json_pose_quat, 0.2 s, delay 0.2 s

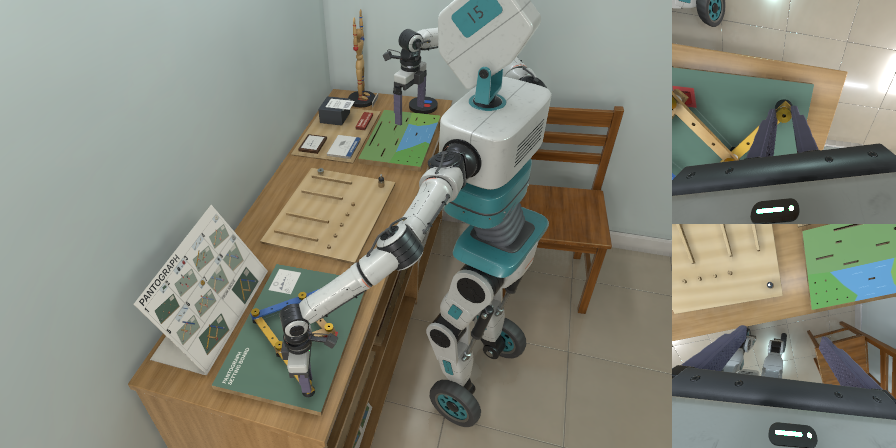R 417 -143 331, 0 0 -100, 0 -100 0, 128. L 135 771 63, 0 0 -100, -60 80 0, 25. Base. Camera -529 1308 1344, 51 -55 -66, -77 -63 -8
{"right": {"position": [0.417, -0.143, 0.331], "rotation": [0.000, -1.000, 0.000, 0.000], "gripper": 0.128}, "left": {"position": [0.135, 0.771, 0.063], "rotation": [0.001, 0.315, -0.949, -0.001], "gripper": 0.025}, "base": [0.000, 0.000, 0.000]}

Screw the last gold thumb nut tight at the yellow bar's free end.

{"left": {"rotation": [0.001, 0.157, -0.988, -0.001], "gripper": 0.017}}
